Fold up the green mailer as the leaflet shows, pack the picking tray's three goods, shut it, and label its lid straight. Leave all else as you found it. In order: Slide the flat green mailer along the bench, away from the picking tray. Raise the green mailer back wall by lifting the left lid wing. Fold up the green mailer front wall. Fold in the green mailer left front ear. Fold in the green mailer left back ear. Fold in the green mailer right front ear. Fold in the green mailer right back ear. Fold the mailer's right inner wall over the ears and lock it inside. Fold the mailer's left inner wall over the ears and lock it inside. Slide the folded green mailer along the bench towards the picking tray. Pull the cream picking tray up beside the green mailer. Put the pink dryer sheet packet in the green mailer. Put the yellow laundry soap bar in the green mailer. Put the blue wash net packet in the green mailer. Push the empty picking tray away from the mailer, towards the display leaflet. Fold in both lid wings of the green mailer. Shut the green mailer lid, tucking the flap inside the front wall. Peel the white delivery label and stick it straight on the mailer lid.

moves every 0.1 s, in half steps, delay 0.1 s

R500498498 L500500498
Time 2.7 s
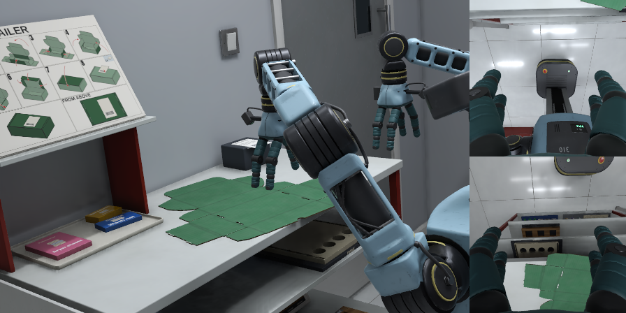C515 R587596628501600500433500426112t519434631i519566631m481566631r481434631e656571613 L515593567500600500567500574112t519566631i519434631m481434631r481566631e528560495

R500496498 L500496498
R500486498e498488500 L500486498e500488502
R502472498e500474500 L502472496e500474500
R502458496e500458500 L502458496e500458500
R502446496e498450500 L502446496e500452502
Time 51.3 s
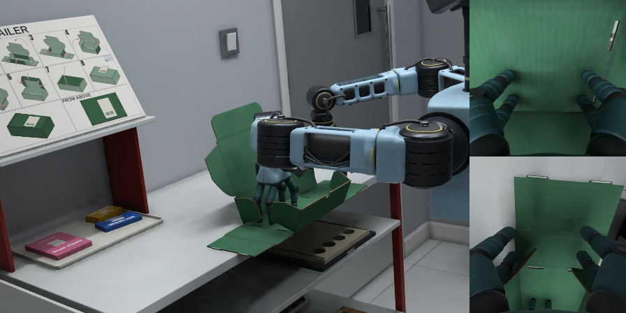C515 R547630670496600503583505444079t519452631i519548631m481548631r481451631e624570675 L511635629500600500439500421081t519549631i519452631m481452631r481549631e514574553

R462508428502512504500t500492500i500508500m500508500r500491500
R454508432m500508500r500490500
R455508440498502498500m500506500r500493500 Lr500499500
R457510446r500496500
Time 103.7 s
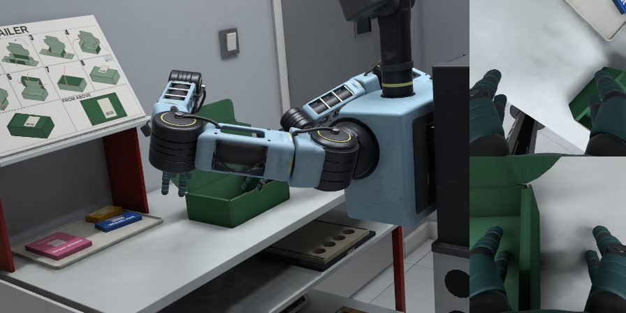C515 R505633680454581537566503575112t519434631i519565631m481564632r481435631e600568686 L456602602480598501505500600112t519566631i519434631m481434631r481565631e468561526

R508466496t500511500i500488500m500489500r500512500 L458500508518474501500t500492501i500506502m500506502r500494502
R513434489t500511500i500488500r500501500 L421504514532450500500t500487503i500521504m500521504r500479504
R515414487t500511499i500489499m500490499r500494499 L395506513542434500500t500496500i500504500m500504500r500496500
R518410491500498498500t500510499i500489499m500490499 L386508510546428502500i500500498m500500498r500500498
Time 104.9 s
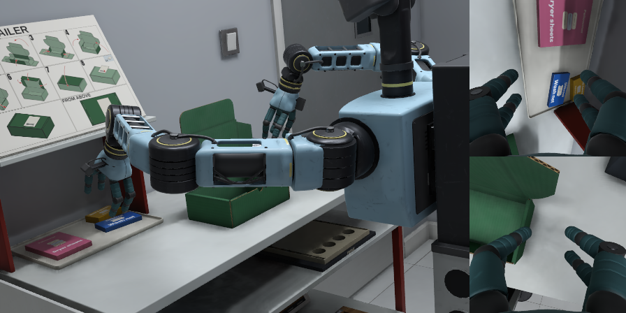C515 R517597686467593515539499592037t519474631i519527631m481529632r481434631e611558685 L410611612462587532434451556082t519550632i519453632m481453632r481547632e466571526

R525448521491474482500t500501500i500499500m500498500r500502501 L452538542507500510500
R512474507t500509498i500487497m500489497r500515504
Rt500501500i500497500m500497500r500506500
Rm500499500r500510499
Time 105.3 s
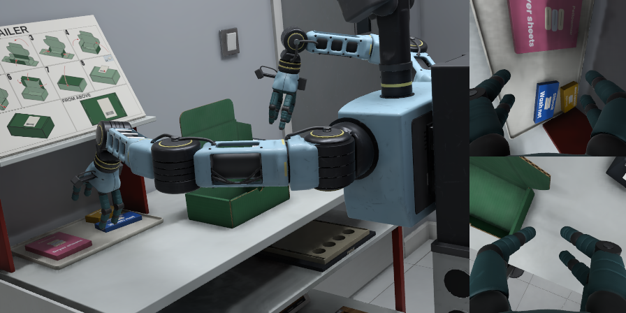C515 R521589690474596506525501597025t519480630i519521630m481521631r481441633e610555684 L402617619459584535436446555092t519554631i519446631m481446631r481554631e466574536

Rr500506498 L502498498
Rr500509499
Rr500510499
Rr500511500
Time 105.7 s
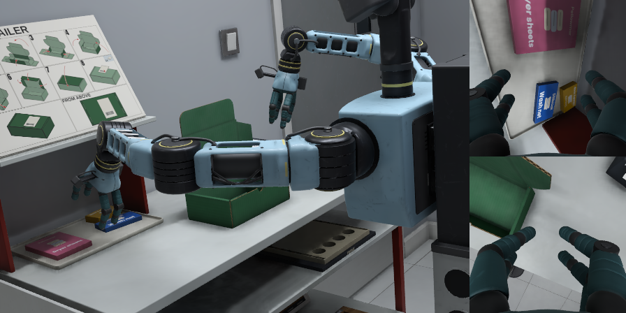C515 R521589689474596506526500597028t519478631i519522631m481522631r481451631e610555684 L402617619458584535436446555093t519554631i519446631m481446631r481554631e466574535

Rr500512500
Rr500512500 L502498498
Rr500512500
Rr500512500
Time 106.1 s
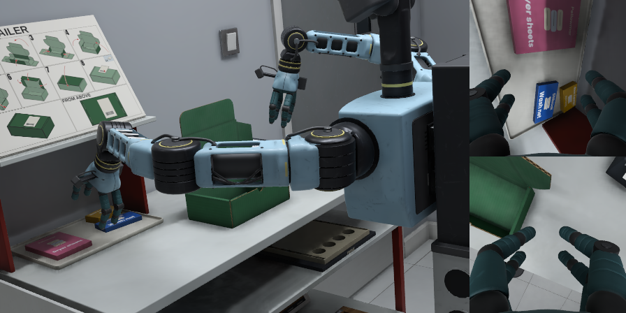C515 R521589689474596507526500597028t519478631i519522631m481522631r481465631e610555684 L402617619458584535436445555093t519554631i519446631m481446631r481554631e466574535

Rr500512500 L500510504
Rt500507498i500490497m500490497r500509498 L495530510500500498500
Rt500499500i500501500m500501500r500506500 L493546514
Rt500499500m500502500 L493548512498498498500
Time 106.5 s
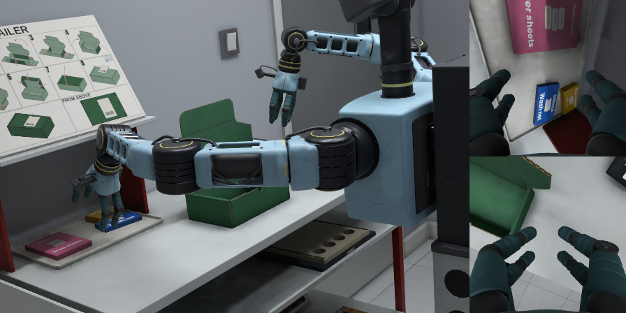C515 R521589689474596507526500597021t519481630i519518630m481518630r481476630e610555684 L401622621459584535436446555093t519554631i519446631m481446631r481554631e466576538

Ri500505501 L496540508
L500532502500500500500
L510522492e498502492
L525510477
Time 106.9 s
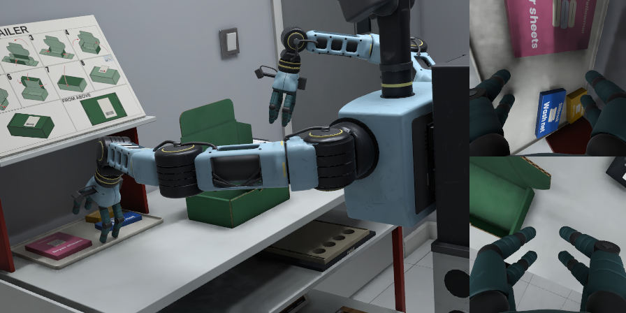C515 R521589689474596507526500597028t519478631i519522631m481522631r481477631e610554684 L400628622459585534436447555092t519554631i519447631m481447632r481554631e467578540

L546506460498500498500
L565506443i500497499
L579508432496500494500i500496499m500496499
R502498498 L584506426496500494500i500496499m500494498
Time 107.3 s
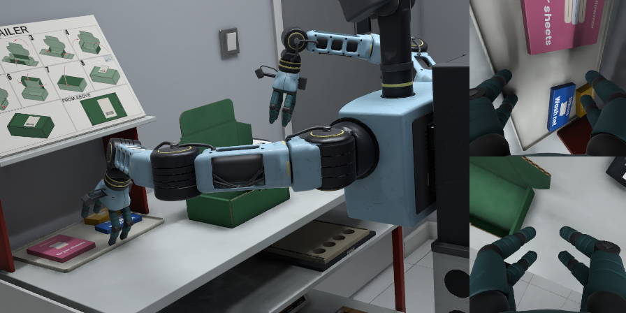C515 R521589689474596506526500597028t519478631i519522631m481522631r481477631e610555684 L408628615460585533435448555092t519554631i519447631m481450632r481554631e466577531

L584506424496500494500m500493498
L586506426496500494500m500492498
L586506426496500492500m500492499
L586506426m500491498
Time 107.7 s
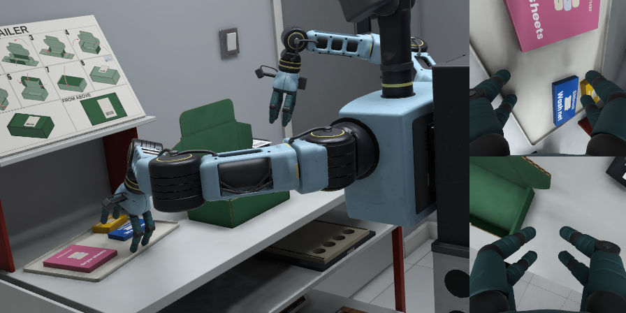C515 R521589689474596506526500597028t519478631i519522631m481522631r481477631e610555684 L425629601462587531433451556092t519554631i519446631m481449631r481554631e468576511

L586506426496502494500
L586508426496502494500m500491498
L586508426494500492500
L586508426m500491498
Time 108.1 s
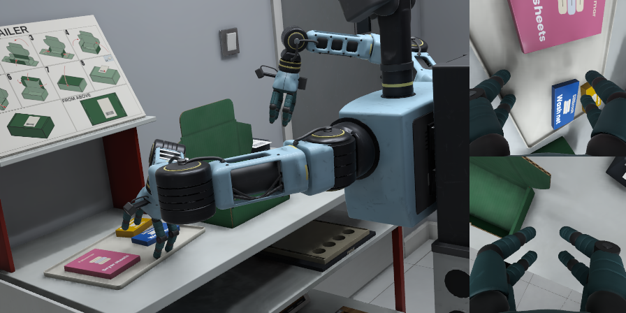C515 R521589689474596506526500597028t519478631i519522631m481522631r481477631e610555684 L438629590465589530432454557092t519554631i519446631m481447631r481554631e472577500

L579508432496500494500i500497500
L565508443m500491498
L542494464496500494500
L517472483492500490500i500496500m500490498
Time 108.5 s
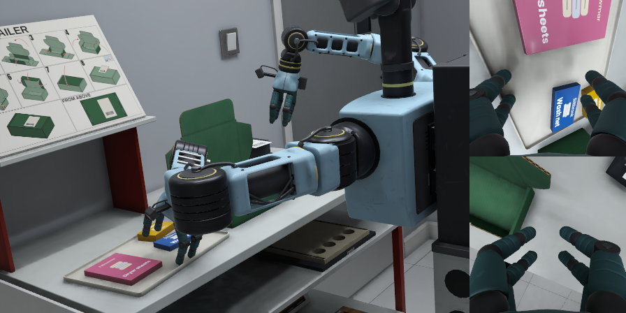C515 R521589689474596506526500597028t519478631i519522631m481522631r481477631e610555684 L451629579467590528431457558091t519554631i519447631m481447631r481554631e479577489

L498452498489500489500
L488444505487502487500i500501500m500501500
L484450503491486484500t500508500i500494500m500498501r500508500e482476533
L478460497495458482500m500499502e480480533
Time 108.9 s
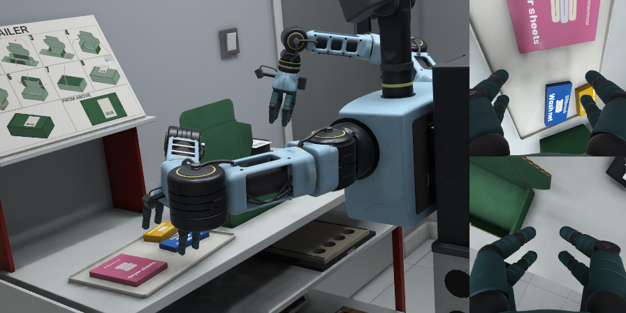C515 R521589689474596507526500597028t519478631i519522631m481522631r481477631e610555684 L450621578475595521427467560097t519556631i519443631m481439630r481556631e477575492

L469472490499432482500i500495500e482484533
L463482486499418482500e482492533
L457490482501416482500e485492529
L457492482501416482500
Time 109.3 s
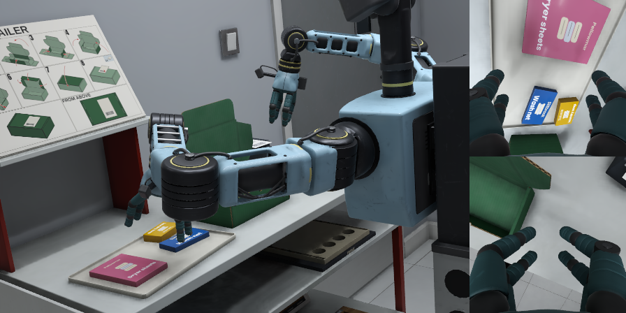C515 R521589689474596507526500597028t519478631i519522631m481522631r481477631e610554684 L444617576480597510405478521108t519562631i519438631m481437631r481562631e474573497

L457492482501416482500
L459492482501416482500
L457492482501416484500
L457492480501416484500
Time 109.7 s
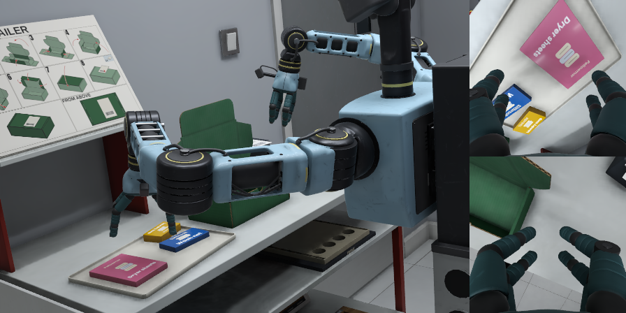C515 R521589689474596507526500597028t519478631i519522631m481522631r481477631e610555684 L436616573488599503405490471109t519562631i519438631m481437631r481562631e472572501

L457492480499416484500
L457494480501416482500
L465494484501432486500
L480496491500458492500
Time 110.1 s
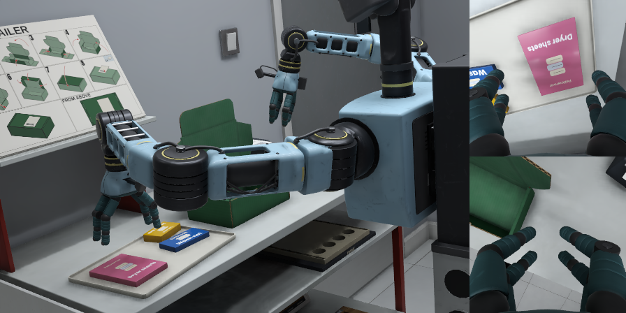C515 R521589689474596507526500597028t519478631i519522631m481522631r481477631e610555684 L428615569499600500430499428109t519562631i519438631m481437631r481562631e470572506

hold
hold
hold
hold
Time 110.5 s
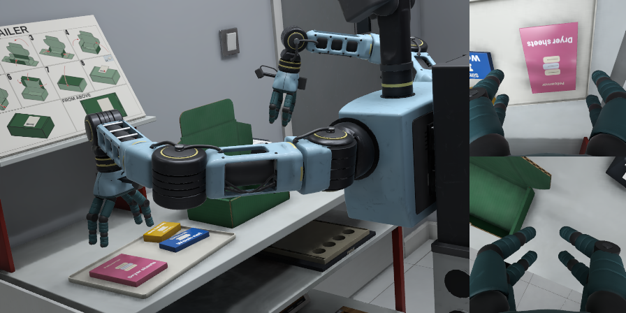C515 R521589689474596507526500597028t519478631i519522631m481522631r481477631e610555684 L427615569500600499436499423109t519562631i519438631m481437631r481562631e470572507

hold
L505528490502492500500t500503500i500497500m500498500r500503500
L509558482500486500500
L511576477500482500500r500502500
L507574480500486500500
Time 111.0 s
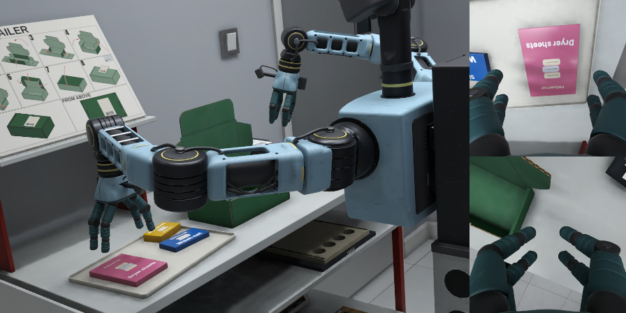C515 R521589689474596506526500597028t519478631i519522631m481522631r481477631e610555684 L428619568500600500439500421112t519565631i519436631m481436631r481565631e470573505

L505564488502490500500
L504554494e504506496
L504540498
L502524500
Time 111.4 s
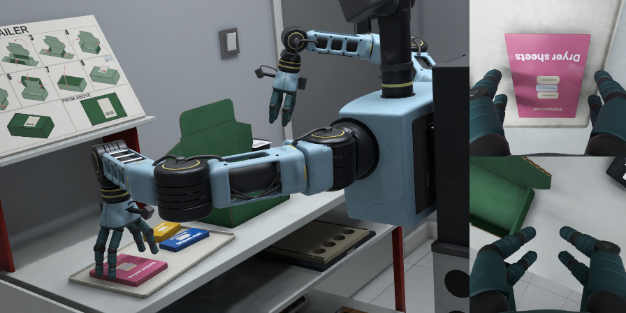C515 R521589689474596507526500597028t519478631i519522631m481522631r481477631e610555684 L429633565500600500445500417112t519565631i519435631m481435631r481565631e472576502

L502512500
hold
hold
Lt500493500i500506500m500506500r500494500
